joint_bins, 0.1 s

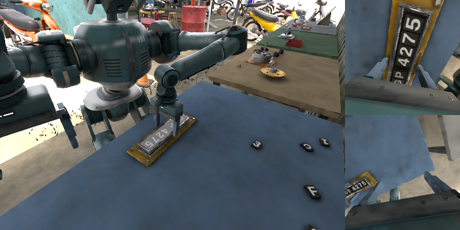R joints 123 64 -102 102 -72 104 -141, 417 -329 212, 0 1 -100, 0 -100 -1, 110. L joints 101 20 -104 119 -84 77 22, 326 28 36, -1 1 -100, -97 -26 1, 76. Torso joints 263. Base. Camera 735 -273 468, -63 51 -59, 61 79 3

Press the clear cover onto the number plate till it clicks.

128 128 128 128 128 128 128 255 135 131 135 129 138 134 127 176 128 128 128 128
